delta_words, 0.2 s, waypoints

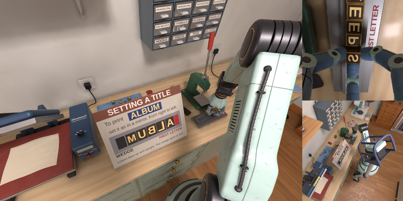R 365 653 503, 3 100 2, -5 2 -100, 15, tips 0 -17 146, 16 11 146, -9 5 146. Base. Head -25 47. Camera 1570, 0 74 68, 100 0 0

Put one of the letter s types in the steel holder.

R right 1 down 5 tipaway 0 close 14t500509496i489491494m507497497
